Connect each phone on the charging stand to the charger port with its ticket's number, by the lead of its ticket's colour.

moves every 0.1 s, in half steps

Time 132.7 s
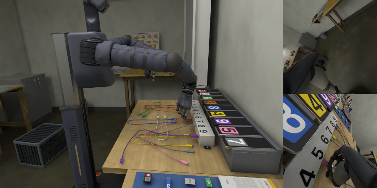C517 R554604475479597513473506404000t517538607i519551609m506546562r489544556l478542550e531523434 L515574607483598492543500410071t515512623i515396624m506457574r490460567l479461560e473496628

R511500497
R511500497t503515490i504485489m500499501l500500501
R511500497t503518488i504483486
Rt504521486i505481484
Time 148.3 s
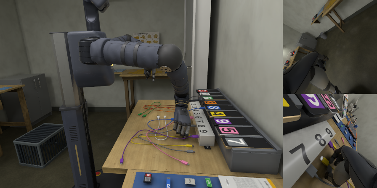C517 R543610437481598499501499400000t517535606i519557608m506544574r490541566l479539559e524515406 L515574607483598492543500410071t515512623i515396624m506457574r490460567l479461560e473495628

Rt500502500i500495500
Rt500502500i500495499
Rt500503500i501495499
Rt500503500i501495499
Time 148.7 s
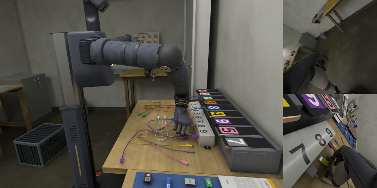C517 R543610437481598499501499400000t517537607i519552608m506544574r490541566l479539559e524515406 L515574607483598492543500410071t515512623i515396624m506457574r490460567l479461560e473495628

Rt500500499i500499500
Rt501504497i501496497m500500499r500500499l500500499
Rt501505497m500500498r500500498
Ri501495497m500500497l500500498
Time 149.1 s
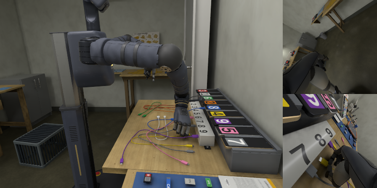C517 R543610437481598499501499400000t518537606i520551608m506544573r490541565l479539559e524515406 L515574607483598492543500410071t515512623i515396624m506457574r490460567l479461560e473495628

Rt500506498r500500498
Rt500506497i500494496m500500497r500500498l500500498
Rt501507497m500500497r500500497l500501498
Rt501507496i501493496m500500497l500501498
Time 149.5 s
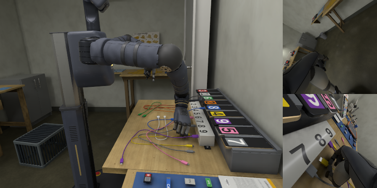C517 R543610437481598499501499400000t517538606i519551608m506544569r490541561l478540556e524515406 L515574607483598492543500410071t515512623i515396624m506457574r490460567l479461560e473495628

Rt501508496r500501498l500501498
Ri502492495m500500498r500501498
Rt502509495i502491494
hold
Rt501511494i502490493m500501498r500501498l501500499
hold
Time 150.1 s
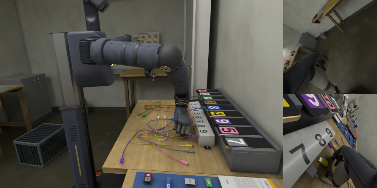C517 R543610437481598499501499400000t517538606i520551608m507544566r490542559l479541554e524515406 L515574607483598492543500410071t515512623i515396624m506457574r490460567l479461560e473495628

R501498498t502512493i502489492l500500498
R501484498
R500464500t502513493i502488492m500500498r500501499l500501499
R499442502502500501500
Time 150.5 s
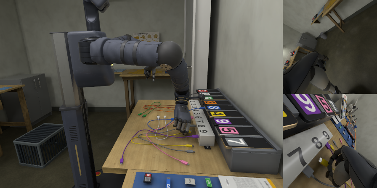C517 R544606436481598499501499400000t517538606i520551608m507545565r490543558l478541552e524513405 L515574607483598492543500410071t515512623i515396624m506457574r490460567l479461560e473495628

R500426504502502501500
R501430522500504500500t503514492i503487491r499500499l500500499
R501444545500504500500t503515491i503486490e512470526
R503468574500506500500i503487491m500500499
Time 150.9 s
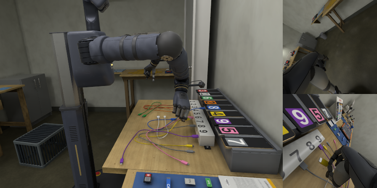C517 R544592441481598501499500400000t517538607i519551608m507545563r490543557l478542551e524505405 L515574607483598492543500410071t515512623i515396624m506457574r490460567l479461560e473495628

R506488595500508500500t503514492r500500499
R505500608499508502500
R507500614499508502500t503515491i503486490
R506500615502510501500t504518488i504484487
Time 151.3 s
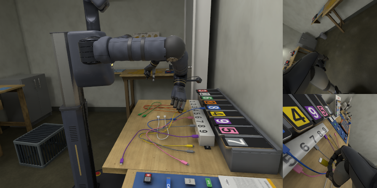C517 R545590464480598501493500400000t517538607i519551608m507545562r490543556l478542551e531508424 L515574607483598492543500410071t515512623i515396624m506457574r490460567l479461560e473495628

R505502612501510498500t504519487i504483486
R507510597501508498500t504520487i504482486m500500501
R511522579500506500500r500500501l501500501
R516542547502504501500t504521486i504481485m500500502
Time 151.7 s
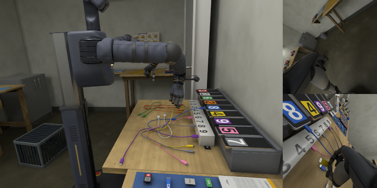C517 R547594487480598502486499401000t517538607i519551608m507545563r490543556l478542551e532514444 L515574607483598492543500410071t515512623i515396624m506457574r490460567l479461560e473495628

R518558520503502499500t504521485i505481484
R519554504501502498500t504522485
R513540498t504522484i505480483
R507522497t504523484
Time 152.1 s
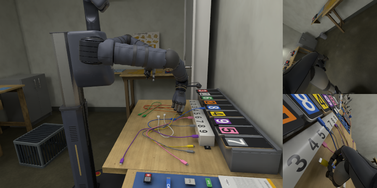C517 R551604488480598503485500401000t516538607i519551608m507545564r490543557l479542552e531522450 L515574607483598492543500410071t515512623i515396624m506457574r490460567l479461560e473495628

Rt504519487i504482486m500500499r500500499l500500499
Rt503515491i503486490m500501498r500501498
Rt503514491i503487490
Rm500500499
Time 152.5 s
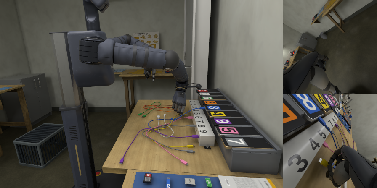C517 R551605488481598503485500401000t517538607i519551608m507546563r490543555l478542551e531522450 L515574607483598492543500410071t515512623i515396624m506457574r490460567l479461560e473495628

R503498499500506500500
R507498500501514503500
R511496497500520504500
R514496497500524504500
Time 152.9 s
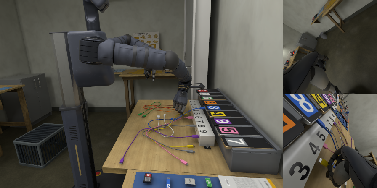C517 R553604488479598505474499404000t517538607i519551608m507545562r490544555l478542551e530523450 L515574607483598492543500410071t515512623i515396624m506457574r490460567l479461560e473495628

R520498498501518503500
R521498496501510503500
R518498497
R514500499
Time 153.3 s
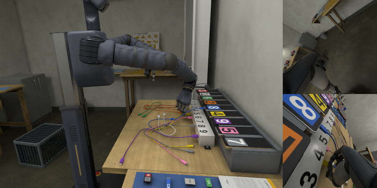C517 R556604487478597507467499406000t516538607i519551608m507545562r490544555l478542551e530524453 L515574607483598492543500410071t515512623i515396624m506457574r490460567l479461560e473495628

R513500498
R514500497t503516490i503485489
Rt504518488i504483487
Rt504521485i504481484
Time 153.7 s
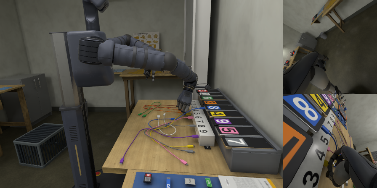C517 R557604488477597507467499406000t516539607i519551609m507545562r490544555l478542551e530525454 L515574607483598492543500410071t515512623i515396624m506457574r490460567l479461560e473495628

Rt505523483i505479482
Rt505525481i506477479
Rt506527478i507475476
R513498494
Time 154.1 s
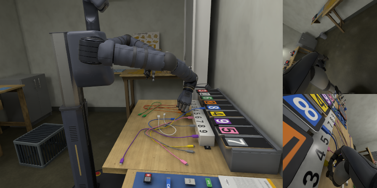C517 R557604488478597507467499405000t516539607i519552609m507545562r490544555l478542551e530525454 L515574607483598492543500410071t515512623i515396624m506457574r490460567l479461560e473495628

R517498494
R522498494t506527477
R523498493
R521500492
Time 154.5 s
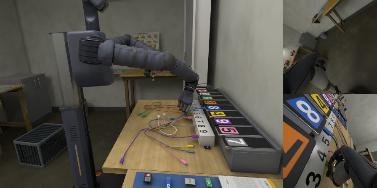C517 R559604487477597507467499405000t516540608i519552609m507545562r490544555l478542551e529525455 L515574607483598492543500410071t515512623i515396624m506457574r490460567l479461560e473495628

hold
hold
R516498496
hold
hold
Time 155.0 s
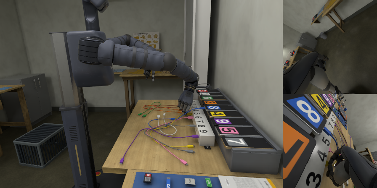C517 R559604487477597507467499405000t516540608i519552609m507545562r490544555l478542551e529525455 L515574607483598492543500410071t515512623i515396624m506457574r490460567l479461560e473495628

R504498498t506527477r500500501
R493498500500500500500t505520485i505481483m500500502r500499502l500499501
R490500501t503506494i502496494m500499507r500498506l501498505
R490500501t501494499i499509498m500500507r500499506l501498507
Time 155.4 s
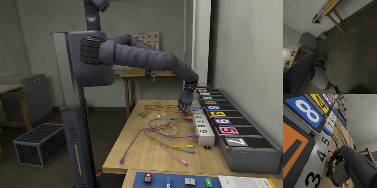C517 R558604487477597507467499406000t517540607i519552608m507544565r490542558l478540553e530525454 L516574607483598492543500410071t515512623i515396624m506457574r490460567l479461560e473495628

R490498501t501491501i498511499m500499508r500499504l501499506
R493494500t500495501i498506501r500500502
R496480500499492497500t500494500i499505501m499500502r500500502l500500502
R493462500500484496500t500497499m499500502r500500502
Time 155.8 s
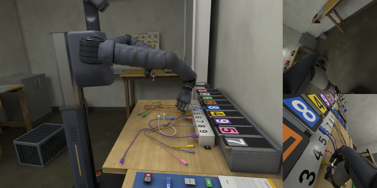C517 R556601488478597506471500404006t517532607i518563608m506544573r490542564l479539559e530523452 L515574607483598492543500410071t515512623i515396624m506457574r490460567l479461560e473495628

R479444499499478495500i500502500
R458438496499474495500m500500501r500499501
R430456493500478496500r500499501
R408484489501486498500r500499501
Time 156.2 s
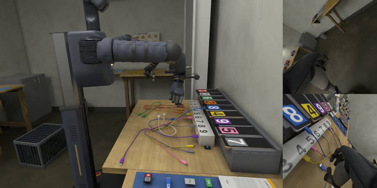C517 R545590487482598503488500401008t517531606i518564608m506544574r490541565l479539559e532513444 L515574607483598492543500410071t515512623i515396624m506457574r490460567l479461560e473495628

R407506488499492502500
R420520489499494502500r500500501
R450536494
R479542497
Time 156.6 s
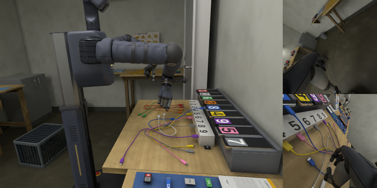C517 R531596485482598502491500400008t517531606i518564608m506544574r490540566l479539559e532515439 L515574607483598492543500410071t515512623i515396624m506457574r490460567l479461560e473495628

R494528499
hold
hold
hold
R508508502500508500500
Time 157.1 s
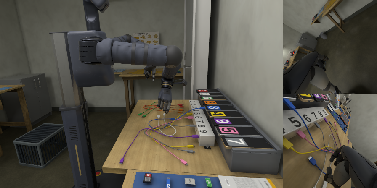C517 R531598485481598502491500400008t517531606i518564608m506544574r490540566l479539559e532517440 L515574607483598492543500410071t515512623i515396624m506457574r490460567l479461560e473495628

R518520506500518500500
R524532507499528502500
R524540507500530500500
R516536505500518500500
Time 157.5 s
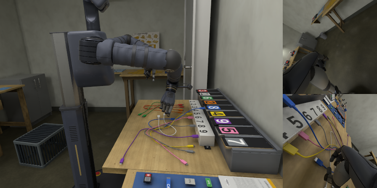C517 R534603486481598504476499403008t517531606i518564608m506544574r490540566l479539559e531523442 L515574607483598492543500410071t515512623i515396624m506457574r490460567l479461560e473495628

R506528501500506500500
R500522500
R498516499
R500508500
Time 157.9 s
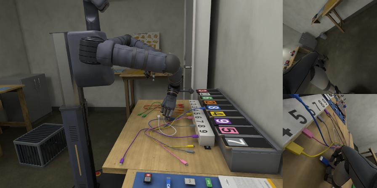C517 R536610486481598505471499404008t517531606i518564608m506544574r490540566l479539559e530526443 L515574607483598492543500410071t515512623i515396624m506457574r490460567l479461560e473495628

hold
hold
Rt500504500i500496500
Rt500505500i500495500
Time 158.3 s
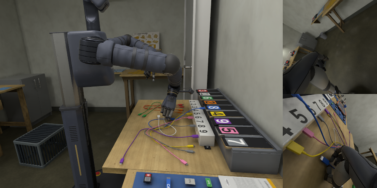C517 R536610486481598505471499404005t517533606i518562608m506544574r490540566l479539559e530526444 L515574607483598492543500410071t515512623i515396624m506457574r490460567l479461560e473495628

Ri500495500
Ri501495500
Rt500501500i501495500
Rt500501500i501495500
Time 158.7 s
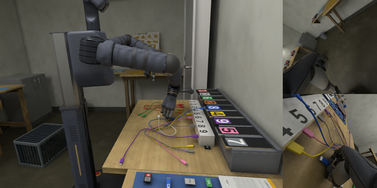C517 R536610486481598505471499404000t517536606i519556608m506544574r490540566l479539559e530526444 L515574607483598492543500410071t515512623i515396624m506457574r490460567l479461560e473495628

Rt500502500i500495499
Rt500503500
Rt500503500
Rt500501500i500498500
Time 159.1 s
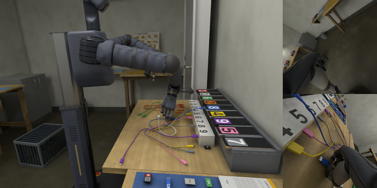C517 R536610486481598505471499404000t517538607i519553608m506543574r490540566l479539559e530526444 L515574607483598492543500410071t515512623i515396624m506457574r490460567l479461560e473495628

Rt501503498i501496498m500500499r500500499l500500499
Rm500500498r500500498
Rt501504497i501495497m500500498r500500498l500500498
Rt501505497m500500498r500500498
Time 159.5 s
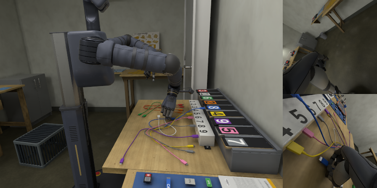C517 R536610486481598505471499404000t518538606i519552608m506544572r490540564l478539558e530526444 L515574607483598492543500410071t515512623i515396624m506457574r490460567l479461560e473495628

Rt501506497i501494497m500500498r500501498l501501498
Rm500500497r500500497l501501498
Rt501507496i501493496m500500497r500500497l500501498
Rt501508496r500501498l500500498
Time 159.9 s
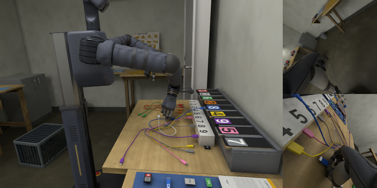C517 R536610486481598505471499404000t518538606i519552608m506544568r490541561l479540555e530526444 L515574607483598492543500410071t515512623i515396624m506457574r490460567l479461560e473495628

Rt501509495i502492495m500500498r500501498
hold
Rt501510495i502491494m500501498r499501498l500501499
hold
Rt501511494i502490493m500500498l500501499
R501498498
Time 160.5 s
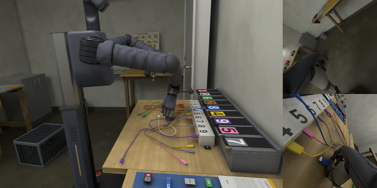C517 R536610486481598505471499404000t518538606i519552608m506545566r490542559l478541553e530526444 L515574607483598492543500410071t515512623i515396624m506457574r490460567l479461560e473495628

R501482498t501512493i502488492r500500499l500500499
R503464499t502513493i502488492m500501499r500501498l500500498
R511448497503500499500
R522440494t502514492i502487491m500501498
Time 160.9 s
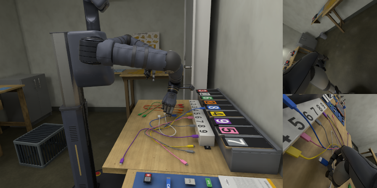C517 R536605486482598505471500404000t517538607i519552608m506545564r490543557l478541552e531522441 L515574607483598492543500410071t515512623i515396624m506457574r490460567l479461560e473495628

R539442486500498500500
R546454474499494502500
R533474452500494500500
R510490429500494500500e500462446
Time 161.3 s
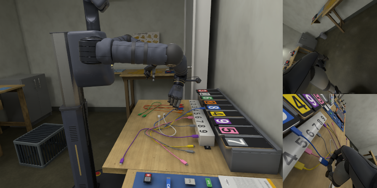C517 R545593480481598505474500404000t517538607i520552608m506545563r490543557l478541551e532515436 L515574607483598492543500410071t515512623i515396624m506457574r490460567l479461560e473495628

R493498410500492500500e496460432
R486500403500492500500t502515491i503486490r500500499
R484502406500494500500t502518488i503483487
R487504413500494500500t503519487
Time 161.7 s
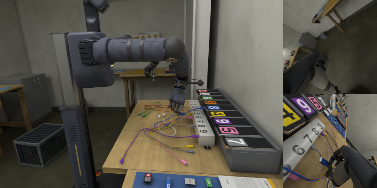C517 R543593460482598505479501402000t517538607i519552608m506545563r490543556l478541551e530509419 L515574607483598492543500410071t515512623i515396624m506457574r490460567l479461560e473496628

R487512420500494500500t503520487i504482486m500500501
R488520427499494502500t503517489i504484488m500499500
R494530436t502514492i503487491
R502540445498496499500m500500499
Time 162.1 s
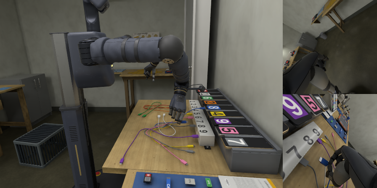C517 R540598444481598504483501401000t517539607i519552608m506545563r490543556l478541551e525509407 L515574607483598492543500410071t515512623i515396624m506457574r490460567l479461560e473496628

R513540466e492526486
R518534485t502514491
R512520496
R504506500500500500500
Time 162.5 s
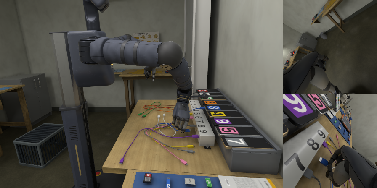C517 R543605439481598503484500401000t517539607i519552608m506545562r490543556l478541551e524513405 L515574607483598492543500410071t515512623i515396624m506457574r490460567l479461560e473495628

hold
hold
R505496499499508502500
R514494497500516504500
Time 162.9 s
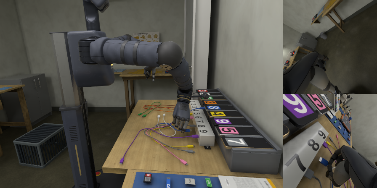C517 R543605439481598503483500401000t517539607i519552608m506545562r490543556l478541551e524513406 L515574607483598492543500410071t515512623i515396624m506457574r490460567l479461560e473495628

R523496497501518505500
R526496495500514504500
R521498496
R515500498
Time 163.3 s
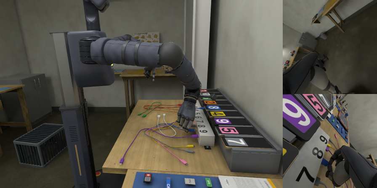C517 R548603438478597506472499404000t517539607i519552608m506545562r490543556l478541551e525514407 L515574607483598492543500410071t515512623i515396624m506457574r490460567l479461560e473495628

R511500497
R511498497
Rt503517489i504484488
Rt503519487i504482486
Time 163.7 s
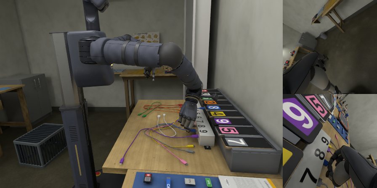C517 R550603438478597506472499404000t517539607i519552608m506545562r490543556l478541551e525515408 L515574607483598492543500410071t515512623i515396624m506457574r490460567l479461560e473495628

Rt504522485i505480484
Rt505524482i506478481
R507500500t506527478i507475477
R510500499
